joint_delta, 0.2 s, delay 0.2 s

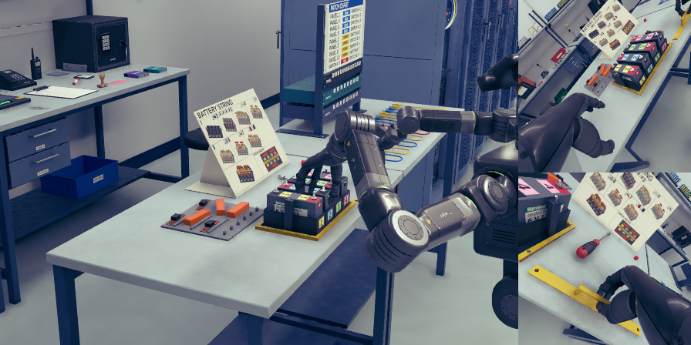R joints 97 48 -89 87 75 -58 28, 618 -232 44, 0 1 -100, 96 27 0, 5, tips 15 36 124, 24 56 125, 6 57 125, -10 41 56, -22 41 51. L joints 146 91 -103 124 95 -86 25, 365 369 197, 2 -1 -100, -98 18 -2, 76, tips 10 -18 125, 21 -102 125, 4 -115 124, -13 -111 121, -28 -80 109. Torso joints 229. Base. Camera -605 1686 792, 63 -71 -31, -74 -67 0

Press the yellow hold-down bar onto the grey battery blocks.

R510499506500507487497495t503526489i496486494m500488494r499502499l500500500 Lt500500501i500498499m500500500r500500500l500500500 B500500500
